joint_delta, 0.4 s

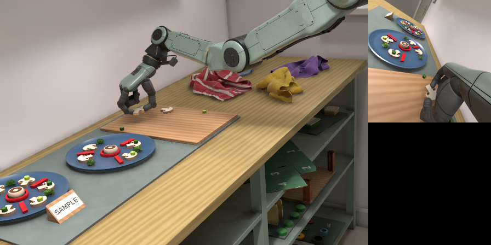R joints 15 55 45 36 -85 -69, 812 -60 53, 2 1 -100, 57 82 2, 19, tips 22 29 129, 23 81 131, 8 52 82, -14 49 73. Torso joints 603. Base. Camera -275 1278 627, 53 -78 -34, -84 -53 -10

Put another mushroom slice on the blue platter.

R439457594496467548498t500500500i500498499m500500500r500500500 B500500500
